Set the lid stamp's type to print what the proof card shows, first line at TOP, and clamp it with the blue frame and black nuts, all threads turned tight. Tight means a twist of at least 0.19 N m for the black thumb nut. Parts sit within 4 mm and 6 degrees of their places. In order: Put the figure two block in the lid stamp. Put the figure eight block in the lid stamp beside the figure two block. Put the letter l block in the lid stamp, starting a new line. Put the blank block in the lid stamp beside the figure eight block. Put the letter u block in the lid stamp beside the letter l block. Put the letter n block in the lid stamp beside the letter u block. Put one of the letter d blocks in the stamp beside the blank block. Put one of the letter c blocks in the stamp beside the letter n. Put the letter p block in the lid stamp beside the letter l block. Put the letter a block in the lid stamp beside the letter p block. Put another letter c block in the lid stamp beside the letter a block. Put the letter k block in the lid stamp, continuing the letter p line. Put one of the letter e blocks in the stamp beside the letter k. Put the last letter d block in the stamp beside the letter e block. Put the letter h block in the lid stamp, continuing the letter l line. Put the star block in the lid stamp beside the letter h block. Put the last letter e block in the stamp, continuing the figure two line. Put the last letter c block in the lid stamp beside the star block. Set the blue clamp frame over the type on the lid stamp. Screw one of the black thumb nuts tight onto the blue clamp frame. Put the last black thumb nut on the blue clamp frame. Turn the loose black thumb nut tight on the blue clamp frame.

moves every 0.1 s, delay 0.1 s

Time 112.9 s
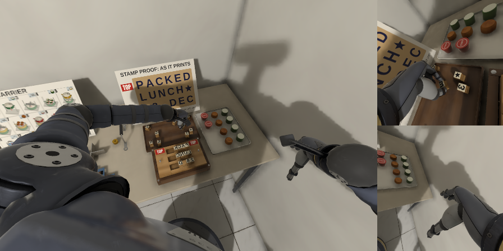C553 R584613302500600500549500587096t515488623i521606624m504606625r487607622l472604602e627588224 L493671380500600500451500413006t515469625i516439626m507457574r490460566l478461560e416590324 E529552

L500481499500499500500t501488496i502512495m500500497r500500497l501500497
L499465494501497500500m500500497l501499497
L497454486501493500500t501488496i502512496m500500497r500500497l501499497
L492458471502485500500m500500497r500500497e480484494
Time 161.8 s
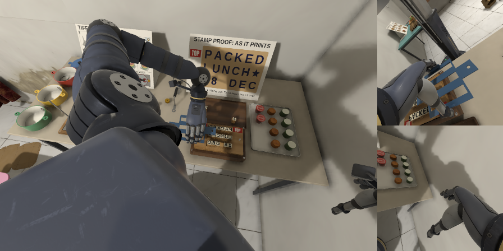C561 R607611260500600500583500556096t515488623i521606624m504606625r487607622l472604602e611586171 L509649332500600501514499599096t515520618i521383617m504382617r488385617l472388597e446567357 E556560

L558503490500501500500
L547505491
L533507493
L516505497
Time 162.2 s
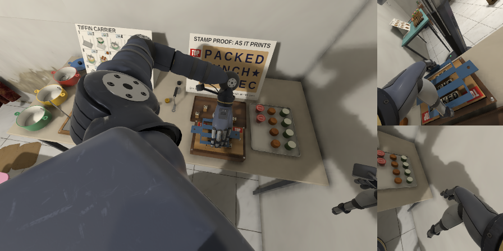C561 R607611260500600500583500556096t515488623i521606624m504606625r487607622l472604602e610586171 L532650327499600501515499599096t515521618i521384617m504383617r488385617l472388597e467577359 E556560

hold
hold
hold
hold
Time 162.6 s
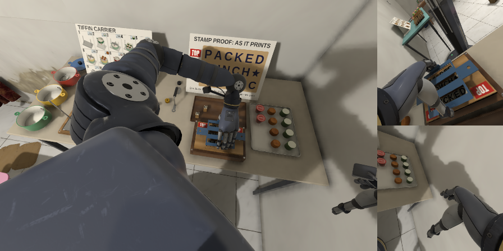C561 R607611260500600500583500556096t515488623i521606624m504606625r487607622l472604602e611586171 L537652327500600501515499599096t515521618i521384617m504383617r488385617l472388597e471579359 E556560

L500502499
L500504499499501500500
L499505499t500488504i499514505
L499506499499501500500
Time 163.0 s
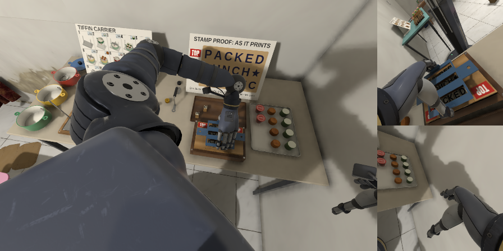C561 R607611260500600500583500556096t515488623i521606624m504606625r487607622l472604602e611586171 L537653327500600501515500599096t515521618i521384617m504383617r488385617l472388597e471580359 E556560

L500506499
L500505500
L500505500
L500506500
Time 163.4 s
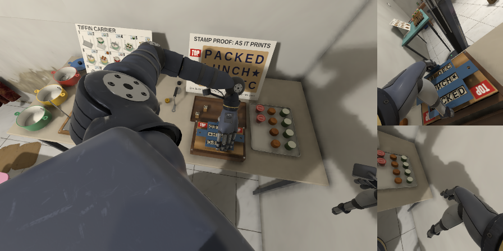C561 R607611260500600500583500556096t515488623i521606624m504606625r487607622l472604602e611586171 L537655326500600500516500599096t515521618i521384617m504383617r488385617l472388597e472581358 E556560

L500506500
L500505500
L500505500
L500505500
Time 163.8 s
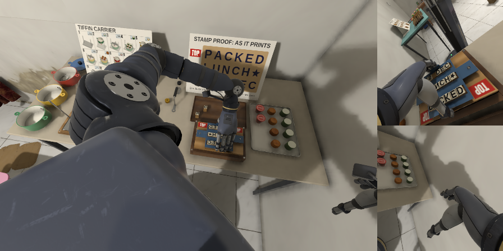C561 R607611260500600500583500556096t515488623i521606624m504606625r487607622l472604602e611586171 L537658326500600500516500599096t515521618i521384617m504383617r488385617l472388597e472582358 E556560

L500504500
L500503500
L500502500
hold
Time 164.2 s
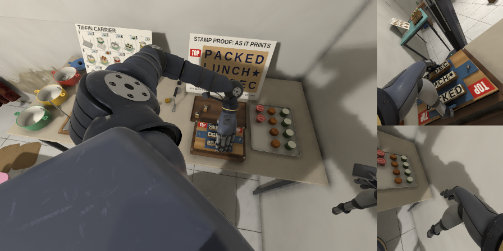C561 R607611260500600500583500556096t515488623i521606624m504606625r487607622l472604602e611586171 L537660326500600500516500599096t515521618i521384617m504383617r488385617l472388597e473583357 E556560

hold
L500500500t500489504i500515505m500501500
hold
hold
hold
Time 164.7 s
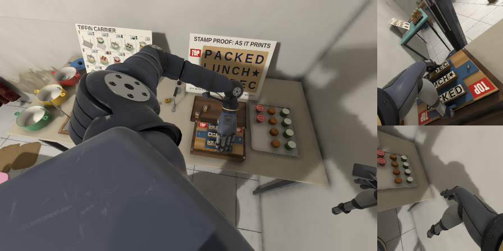C561 R607611260500600500583500556096t515488623i521606624m504606625r487607622l472604602e611586171 L537659326500600500516500599096t515522617i521384617m504383617r488385617l472388597e473583357 E556560

L500500500
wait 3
Lt501491503i499511504
L500501500t500497501i500504501
Lt499501500i500499500m500499500r500499499l500499499
Lt501503499i500498499m500498499r500497498l500498498
L499501499t503504498i500497498m500496497r500496497l500496497
Lt504504497i500497497m500496496r500496497l500496497
Lt501503498m500499499
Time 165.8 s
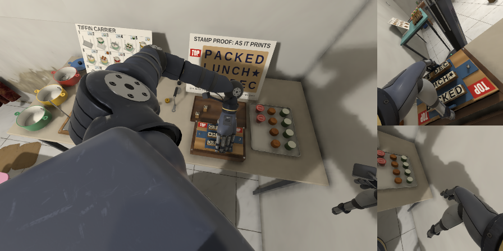C561 R607611260500600500583500556096t515488623i521606624m504606625r487607622l472604602e611586171 L537660326500600500516500599096t517525616i521381615m504380615r487382615l472385594e473583357 E556560

Lt497502498i500501500r500498499l500498498
Lt497503498i500499500m500500501r500496497l499497497
L500498500m500498500
L500496500i500498499l499497497
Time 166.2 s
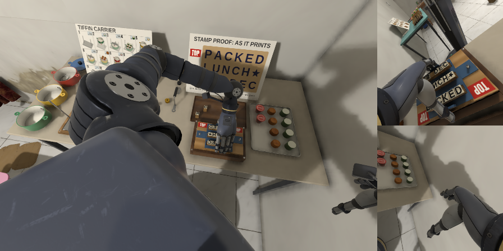C561 R607611260500600500583500556096t515488623i521606624m504606625r487607622l472604602e611586171 L537660326500600500516500599096t515529613i521379614m504379615r487378612l472383592e473583357 E556560

L500490500
L500482500m500499500
L500473500i500499500
L500464500
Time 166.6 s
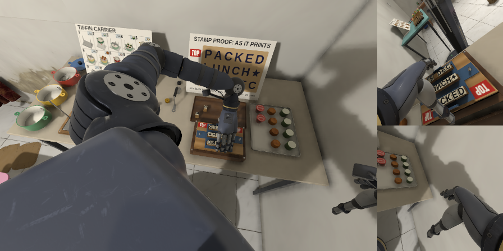C561 R607611260500600500583500556096t515488623i521606624m504606625r487607622l472604602e611586171 L537654326500600500516500599096t515530613i521378613m504377615r487376611l471382591e472582358 E556560

L500452500
L500442500
L500437500e495476507
L500437500e498477506
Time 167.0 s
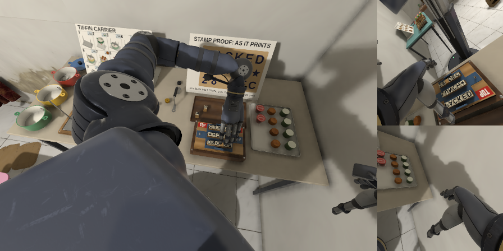C561 R607611260500600500583500556096t515488623i521606624m504606625r487607622l472604602e611586171 L537632326500600500516500599096t515530613i521377613m504377615r487376610l471382591e469574360 E556560

L500437500e500479505
L500439499e501479505
L499448500e503484503
L499460500e504488502
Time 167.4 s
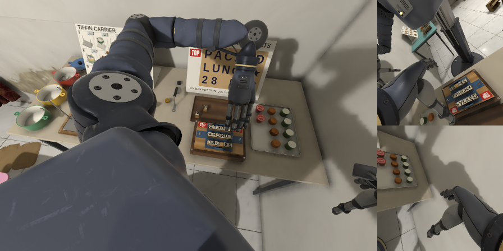C561 R607610260500600500583500556096t515488623i521606624m504606625r487607622l472604602e611586171 L537606326501600500516500599096t515530613i521377613m504377615r487376610l471382591e468564363 E556560

L500478500500500500500
L500493500
hold
hold
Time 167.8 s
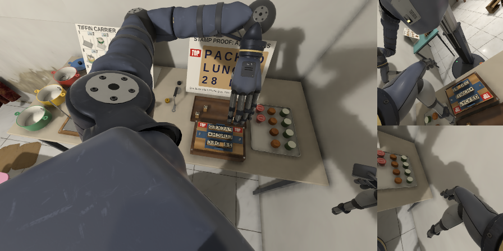C561 R607611260500600500583500556096t515488623i521606624m504606625r487607622l472604602e611586171 L536598326500600500516500599096t515530613i521377613m504377615r487376610l471382591e469561363 E556560

R500501500 L500502500
R500506500e500506500 L500506500e501507500
R500513500e500513500 L500512500e501514500
R500519500e500519500 L501519500e501519500
R500523500e499522499 L501524500e500521500
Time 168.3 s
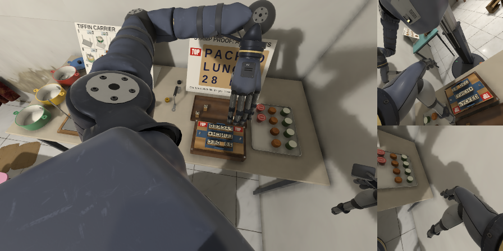C561 R607611260500600500583500556096t515488623i521606624m504606625r487607622l472604602e611586171 L537598326500600500516500599096t515530613i521377613m504377615r487376610l471382591e469562363 E556560

R500525500e499523499 L500525500e500522500
R500524500e499522499 L499524500e500522500
R500520500e500520500 L499520500e500520500
R500519499e500520500 L500519500e500519500
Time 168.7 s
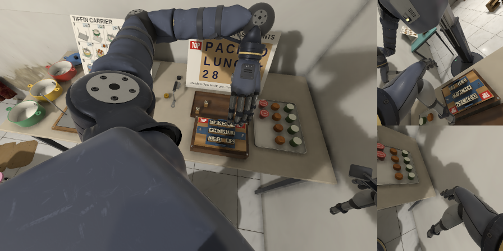C561 R607612260500600500583500556096t515488623i521606624m504606625r487607622l472604602e610586171 L537600326500600500516500599096t515530613i521377613m504377615r487376610l471382591e468562363 E556560

R500520500e500521500 L500519500e501520500
R500521500e500521500 L500520499e501521500
R500520500e500520500 L500520499e501521500
R499519500e500520500 L500520500e500520500
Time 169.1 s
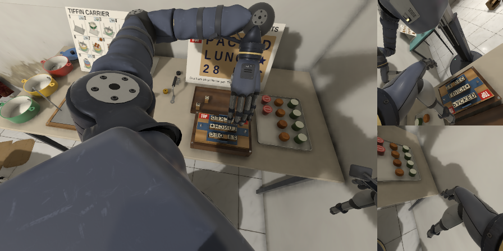C561 R607612260500600500583500556096t515488623i521606624m504606625r487607622l472604602e610586171 L537599326500600500516500599096t515530613i521377613m504377615r487376610l471382591e468562363 E556560

R499518500e500519500 L500519500e500519500
R500519500e500519500 L500519500e500518500
R500520500e500519500 L500519500e500519500
R500519499e501519500 L500518500e500519500
